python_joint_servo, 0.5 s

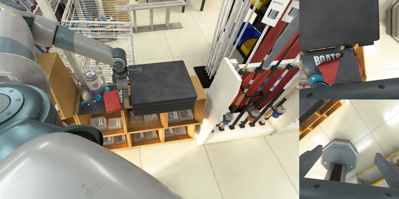R joints 112 27 -82 109 -66 100 -94, 494 -75 580, 0 0 -100, 0 -100 0, 128. L joints 80 71 -118 110 71 -57 1, 450 461 124, 1 0 -100, -71 -71 -1, 0. Torso joints 737. Camera 111 44 818, 47 35 -81, 60 -80 0
right.servo_j([1.947, 0.463, -1.428, 1.902, -1.148, 1.743, -1.640])
right.gripper.move(0.128)
left.servo_j([1.401, 1.242, -2.057, 1.927, 1.244, -0.990, 0.011])
left.gripper.move(0.000)
torso.move(0.737)

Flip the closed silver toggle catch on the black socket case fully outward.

right.servo_j([1.949, 0.464, -1.427, 1.903, -1.144, 1.745, -1.639])
left.servo_j([1.413, 1.263, -2.047, 1.950, 1.247, -1.016, 0.006])
